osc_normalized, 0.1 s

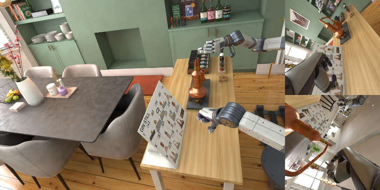R 632 -185 356, 99 -12 -7, 13 99 9, 17, tips 15 25 124, 15 68 125, 7 45 63, -10 43 56, -22 42 51. L 583 325 211, 34 0 -94, -39 91 -15, 16, tips 17 -25 106, 17 -68 107, 6 -43 74, -10 -40 66, -21 -39 60. Base. Camera 542 976 899, 36 -74 -58, -93 -29 -21

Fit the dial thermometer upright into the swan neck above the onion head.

[0.021, 0.089, 0.037, -0.024, -0.059, 0.024, 0.97, 0.000, 0.000, 0.000, 0.000, 0.000, 0.000, 0.000, 0.000, 0.000, 0.000, 0.000, 0.000, 0.000, 0.000, 0.000, 0.000, 0.000, 0.000, 0.000, 0.000, 0.000, 0.66, 0.000, 0.000, 0.000, 0.000, 0.000, 0.000, 0.000, 0.000, 0.000, 0.000, 0.000, 0.000, 0.000, 0.000, 0.000, 0.000, 0.000, 0.000]
